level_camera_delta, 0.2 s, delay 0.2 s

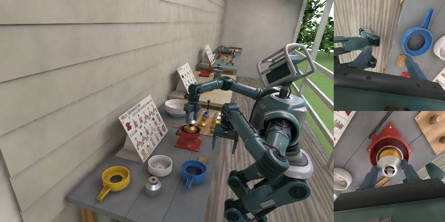R 181 601 1245, -1 100 1, 76 0 65, 61. L 299 576 886, 0 100 1, -95 -1 33, 85. Base. Camera 1497, 2 40 92, 100 -4 0

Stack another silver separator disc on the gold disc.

R500540500500500500494 L500500500 B500500500
